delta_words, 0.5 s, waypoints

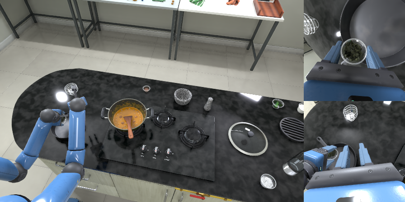R -436 919 747, -35 69 64, 87 -1 48, 28. L -564 1044 714, -12 85 51, -3 51 -86, 66. Base. Camera 1959, 1 77 64, 100 -1 0

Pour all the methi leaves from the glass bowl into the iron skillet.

L right 10 near 3 tipaway 10 cw 13 tipleft 17 close 10 B500500500
